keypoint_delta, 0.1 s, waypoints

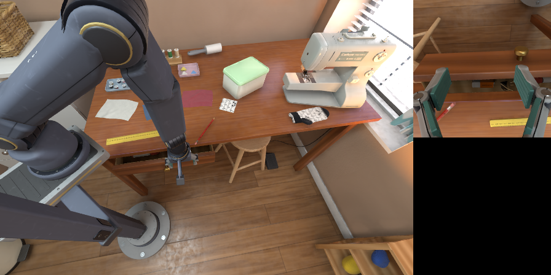R -91 609 271, -2 99 11, -99 -1 -16, 79. Camera 1393, 0 84 54, 100 0 0

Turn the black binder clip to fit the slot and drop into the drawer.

done
